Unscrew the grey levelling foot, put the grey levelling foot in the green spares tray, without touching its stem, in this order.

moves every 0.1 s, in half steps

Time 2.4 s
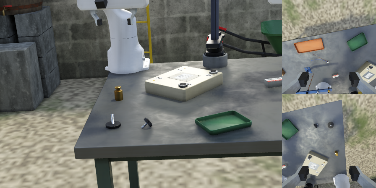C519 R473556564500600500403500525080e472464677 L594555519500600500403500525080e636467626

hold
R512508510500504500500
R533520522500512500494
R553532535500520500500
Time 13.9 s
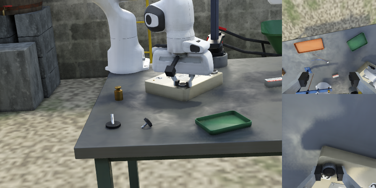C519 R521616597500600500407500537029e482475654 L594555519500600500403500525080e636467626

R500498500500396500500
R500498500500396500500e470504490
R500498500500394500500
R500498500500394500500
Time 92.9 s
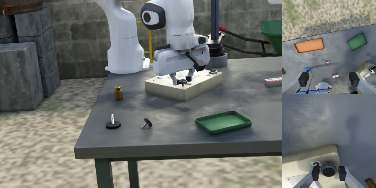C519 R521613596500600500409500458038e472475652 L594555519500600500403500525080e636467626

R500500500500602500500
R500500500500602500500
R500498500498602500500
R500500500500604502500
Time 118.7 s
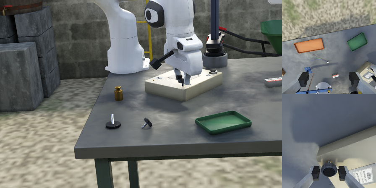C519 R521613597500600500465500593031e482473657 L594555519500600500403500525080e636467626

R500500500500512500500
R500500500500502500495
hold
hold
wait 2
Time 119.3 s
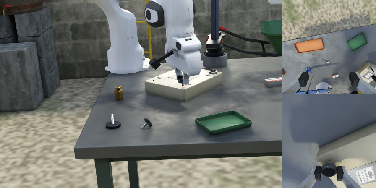C519 R521613597500600500467500594029e482473657 L594555519500600500403500525080e636467626

R500500500500454500500e486502492
R500500500500408500500e477504488
R500500500500394500500
R500500500500394500500
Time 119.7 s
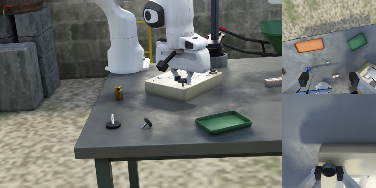C519 R521613597500600500422500562029e479474655 L594555519500600500403500525080e636467626

R500500500498394500500
R500500500498394500500
R500500500500394500500
R500500500500394500500
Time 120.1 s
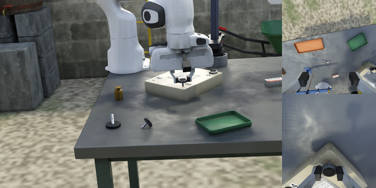C519 R521613597500600500401500483029e474474654 L594555519500600500403500525080e636467626

R500502500500396500500
R500502500500396500500e469508488
R500502500500394500500
R500502500500394500500
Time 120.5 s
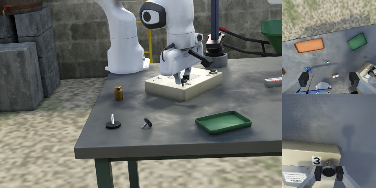C519 R521613597500600500447500415029e468476651 L594555520500600500403500525080e636467626

R500502500500396498500
R500500500500396498500
R500502500500396500500
R500502500500394500500
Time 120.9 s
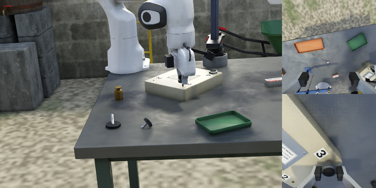C519 R521613597500600500526500404029e462478649 L594555519500600500403500525080e636467626

R500502498500394500500e461518487
R500502498500396500500
R500502498500396498500
R500502500502396500500
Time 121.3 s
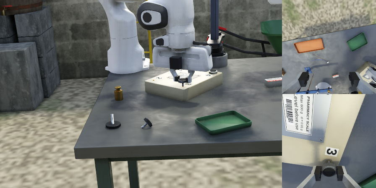C519 R521612597500600500589500455029e454482647 L594555519500600500403500525080e636467626

R500502500500396500500
R500502498500394500500
R500502498502394500500
R500502498502396500500e461528489
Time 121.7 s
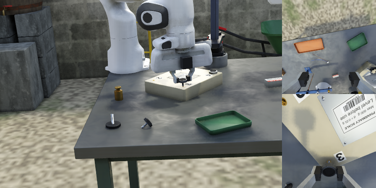C519 R521612597500600500593500537029e447486645 L594555519500600500403500525080e636467626

R500502498500396500500
R500500498500404498510
R500500500500446498509
R500500500500496500500
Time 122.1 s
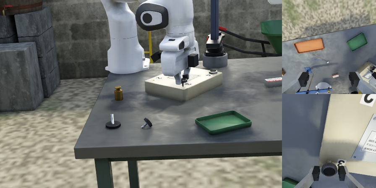C519 R521612597500600500551500586038e440490643 L594555519500600500403500525080e636467626

R502500500500550500500
R500500500500590500500
R498500500500604500500
R500500500500604500500
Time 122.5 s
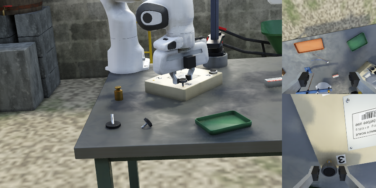C519 R521612597500600500589500545038e446487644 L594555519500600500403500525080e636467626

R500500500500604500500e526484507
R500500500500604500500
R500500500500604500500
R500500500500602500500
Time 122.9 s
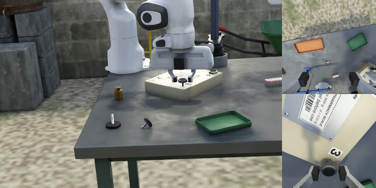C519 R521612597500600500594500465038e453483646 L594555519500600500403500525080e636467626

R500500500500602500500
R500498500500602500500
R500498502498602500500
R500500502498604500500
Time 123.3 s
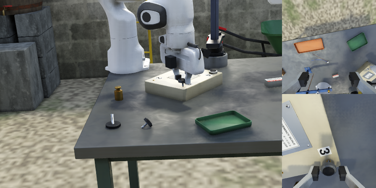C519 R521612597500600500539500408038e460479649 L594555519500600500403500525080e636467626

R500500500500604500500
R500500498500602500500
R502500500500602500500
R500500502500602500500e522492508
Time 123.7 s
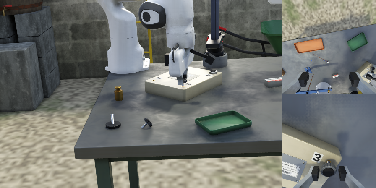C519 R521612596500600500459500409038e468476651 L594555519500600500403500525080e636467626

R500500500500602500500e520494508
R500500500500602502500e524494510
R500500500500602502500
R500500500500604500500
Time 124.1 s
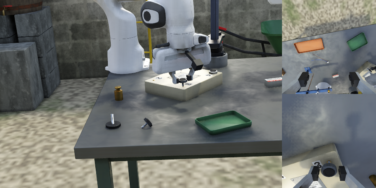C519 R521613597500600500406500467038e473475653 L594555519500600500403500525080e636467626

R500498500500604500500
R500498500500602500500
R500500500500602500500
R500500500500602502500
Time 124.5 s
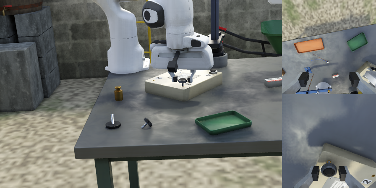C519 R521612596501600500412500547038e478474655 L594555519500600500403500525080e636467626

R500500502500602502500
R500500502498596500489
R500500500498566500500
R500500500500534500500
